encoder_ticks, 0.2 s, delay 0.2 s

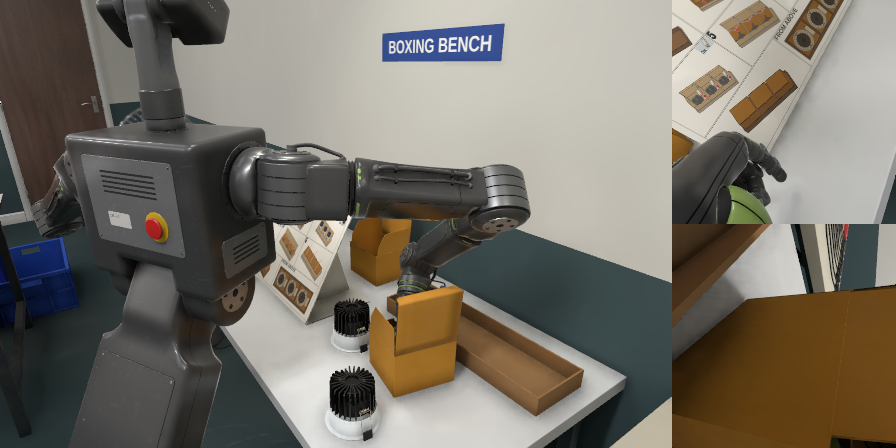R joints 82 59 -128 105 105 -89 157, 202 -316 32, -48 44 -76, -65 -76 -3, 29, tips 14 16 124, 15 76 125, 6 44 63, -10 43 56, -22 42 51. L joints 7 59 -13 94 91 -68 -61, 404 356 51, 0 1 -100, -43 90 1, 36, tips 15 -11 124, 15 -82 125, 7 -43 74, -10 -40 66, -21 -39 59. Torso joints 451. Base. Camera -489 -587 613, 82 45 -36, 47 -88 -3
2976,2715,597,3240,3248,1033,3837,29,14,16,124,15,76,125,6,44,63,-10,43,56,-22,42,51,2132,2725,1897,3118,3084,1276,1350,36,15,-11,124,15,-82,125,7,-43,74,-10,-40,66,-21,-39,59,451,0,0,2048

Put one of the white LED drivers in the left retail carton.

2976,2716,597,3242,3247,1033,3838,16,14,15,124,15,77,125,6,45,63,-10,43,55,-22,41,51,2132,2725,1897,3118,3084,1276,1350,63,15,8,124,15,-100,125,7,-43,74,-10,-40,66,-21,-39,59,451,0,0,2048
